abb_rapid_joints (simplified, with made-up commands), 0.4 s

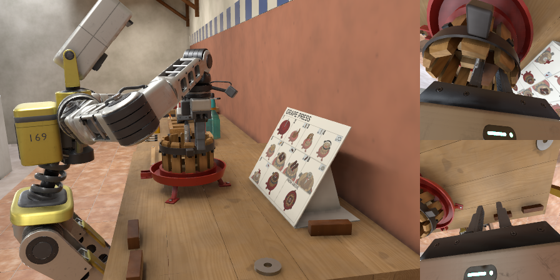R joints 123 78 -96 120 -70 109 -121, 321 -331 233, 0 0 -100, -24 -97 0, 28. L joints 84 24 -72 95 -81 85 -33, 422 -11 164, -10 -41 -91, 97 -24 0, 27. Torso joints 327. Base. Camera -2 -1181 445, 37 90 -22, 92 -39 -3
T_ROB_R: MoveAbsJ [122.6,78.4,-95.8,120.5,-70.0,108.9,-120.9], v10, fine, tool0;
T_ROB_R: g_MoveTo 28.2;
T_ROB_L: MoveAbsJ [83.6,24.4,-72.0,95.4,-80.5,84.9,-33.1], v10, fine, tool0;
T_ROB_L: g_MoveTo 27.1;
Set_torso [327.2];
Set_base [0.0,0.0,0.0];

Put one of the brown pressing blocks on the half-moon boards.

T_ROB_L: MoveAbsJ [82.4,25.3,-72.5,97.2,-81.9,83.5,-33.1], v30, fine, tool0;
T_ROB_L: g_MoveTo 0.1;
Set_base [-0.1,-0.1,0.0];
